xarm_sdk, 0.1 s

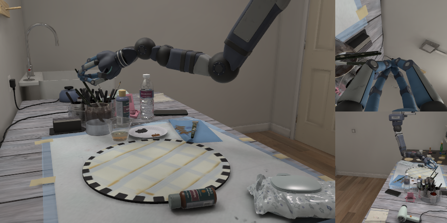R 503 -426 988, 77 -51 -38, 6 -54 84, 1, tips 0 -8 146, 9 0 146, -1 8 146, -10 0 146. Base. Camera 555 649 1117, -31 -92 -24, -95 32 0
arm.set_servo_cartesian([503.2, -426.3, 988.1, 114.3, -22.9, 46.9])
arm.set_gripper_position(4)
arm.move_thumb(0.0, -8.4, 145.8)
arm.move_index(8.5, -0.3, 146.1)
arm.move_middle(-0.6, 8.3, 146.3)
arm.move_ring(-9.5, 0.2, 146.2)
base.move(0.0, 0.0, 0.0)

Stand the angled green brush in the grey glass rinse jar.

arm.set_servo_cartesian([494.9, -425.6, 955.1, 114.3, -22.8, 46.9])
arm.set_gripper_position(0)
arm.move_thumb(0.0, 0.8, 140.9)
arm.move_index(-6.2, -0.3, 137.1)
arm.move_middle(0.0, -6.9, 137.7)
arm.move_ring(5.4, 0.2, 137.2)
base.move(0.0, -0.2, 0.0)
